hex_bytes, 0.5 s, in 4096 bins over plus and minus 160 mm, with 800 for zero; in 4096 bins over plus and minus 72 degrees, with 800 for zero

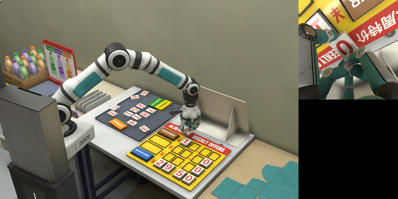R 169 1115 1525, 0 100 0, 65 0 76, 43, tips 0 -44 144, -14 4 118, 13 19 147, -12 19 146, 20 7 91. Base. Camera 1173, -2 52 85, 100 4 0

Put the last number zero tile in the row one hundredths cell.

1DE66B81480C80280ED3A8007E18208008008007F97D97FA7F97CE811800800800800800800
